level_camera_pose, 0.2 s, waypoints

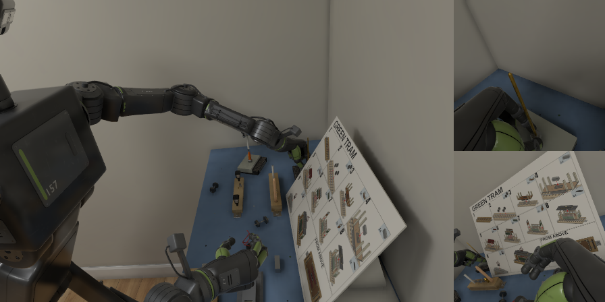R -39 504 482, 9 35 93, 100 0 -10, 30, tips 15 24 124, 24 69 125, 6 69 126, -10 40 66, -21 39 59. L 189 597 878, 33 92 -21, -61 4 -79, 2, tips 17 -34 124, 16 -57 126, 6 -44 66, -10 -41 58, -21 -40 53. Base. Camera 635, -7 49 87, 99 14 0
R490626371509535593600500490030t500500500i500500500m500500500r500500500l500500500 L547649469533592479439504421002t500500500i500500500m500500500r500500500l500500500 B500500500

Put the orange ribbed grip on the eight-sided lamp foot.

L546650470533592480439504421000t499491498i502512495m500500497r500499498l501500500
